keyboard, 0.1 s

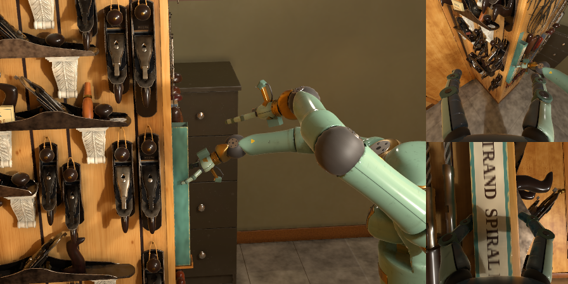R -88 816 1812, -86 50 -9, 10 0 -99, 52, tips 0 -32 96, 0 32 97. L 64 528 1508, -72 37 58, 63 1 78, 83, tips 0 50 96, 0 -49 97. Camera 949, 0 36 93, 100 0 0

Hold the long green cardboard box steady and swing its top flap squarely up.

R> d12 r2 w1
